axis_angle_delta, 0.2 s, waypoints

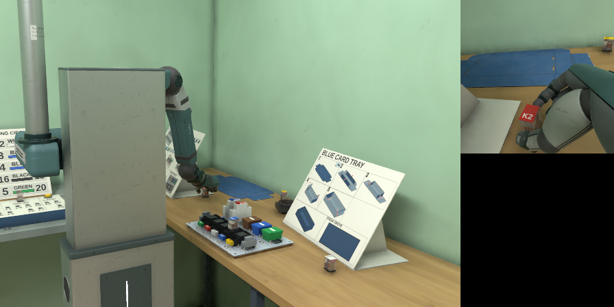R 438 -551 34, 72 -16 -68, -22 -97 0, 24, tips 15 19 124, 15 74 125, 6 43 74. Base. Camera -1225 361 556, 84 -52 -19, -52 -85 2

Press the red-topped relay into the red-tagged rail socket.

position: 0.0 0.0 0.0; rotation: 0.45 -0.44 0.78 0.1; gripper: 1.8; thumb: 0.0 0.5 0.0; index: 0.0 -0.4 0.0; middle: 0.0 0.0 0.0
